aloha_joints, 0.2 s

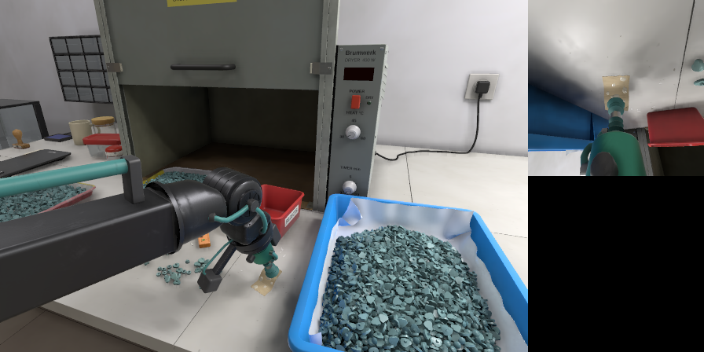R joints 12 86 163 175 0 -61 -12, 928 -180 18, 41 -8 -91, 2 100 -8, 0. Torso joints 560. Camera 558 -407 373, 78 51 -37, 54 -84 -1
[0.202, 1.494, 0.163, 0.175, 0.000, -1.064, -0.202, 0.00, 0.560]

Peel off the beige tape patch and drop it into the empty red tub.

[0.203, 1.495, 0.164, 0.175, 0.000, -1.065, -0.203, 0.00, 0.560]
